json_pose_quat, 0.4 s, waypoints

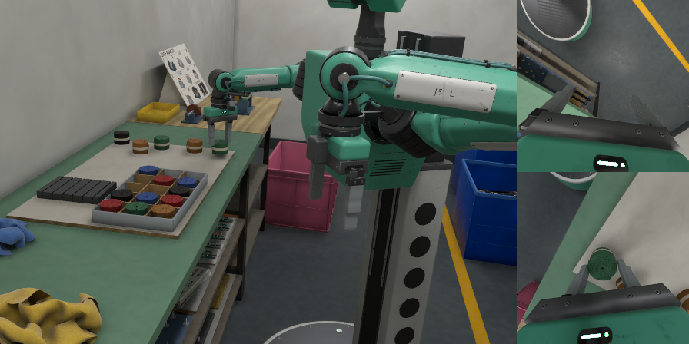R 263 -567 68, -1 0 -100, 95 32 -1, 56. L 356 466 268, 0 0 -100, 0 100 0, 110. Base. Camera 726 1153 594, -32 -89 -34, -95 32 5
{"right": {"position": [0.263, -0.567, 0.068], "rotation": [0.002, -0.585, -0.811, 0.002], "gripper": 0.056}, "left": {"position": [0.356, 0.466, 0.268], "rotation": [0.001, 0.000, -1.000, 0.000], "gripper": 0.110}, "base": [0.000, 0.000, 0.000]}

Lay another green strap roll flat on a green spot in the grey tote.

{"right": {"position": [0.301, -0.527, 0.118], "rotation": [0.000, -0.590, -0.808, 0.000], "gripper": 0.046}, "left": {"rotation": [0.001, 0.000, -1.000, 0.001]}, "base": [0.000, 0.000, 0.001]}
